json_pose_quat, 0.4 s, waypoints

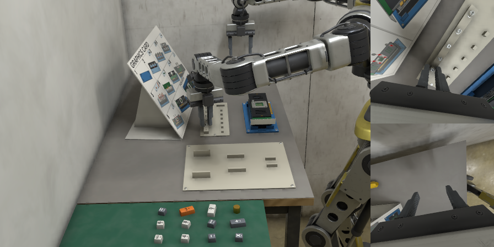R 560 -214 121, 0 0 -100, -88 -48 0, 67. L 485 226 26, 1 0 -100, -69 -72 -1, 16. Base. Camera -186 1391 722, 48 -75 -46, -86 -51 -7
{"right": {"position": [0.560, -0.214, 0.121], "rotation": [0.001, -0.859, 0.512, -0.001], "gripper": 0.067}, "left": {"position": [0.485, 0.226, 0.026], "rotation": [0.002, -0.928, 0.372, -0.002], "gripper": 0.016}, "base": [0.000, 0.000, 0.000]}

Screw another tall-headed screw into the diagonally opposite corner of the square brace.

{"right": {"rotation": [0.002, -0.859, 0.512, 0.000]}, "left": {"position": [0.485, 0.226, 0.027], "gripper": 0.000}}
